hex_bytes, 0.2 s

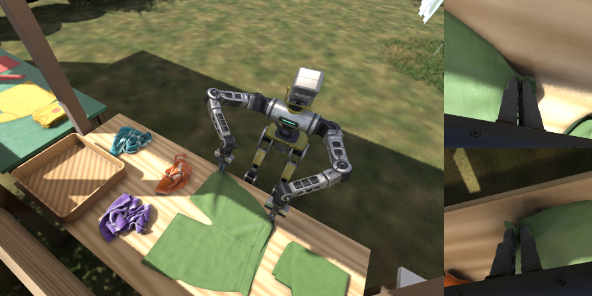R 58 1085 782, -10 98 -15, 84 0 -54, 8. L 319 1098 491, -9 98 -15, 85 0 -53, 4. Base. Camera 1936, 4 75 66, 100 -6 0

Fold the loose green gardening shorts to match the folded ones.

86E7FF74E800800800F218957FF7968047FA81BFFF800800800
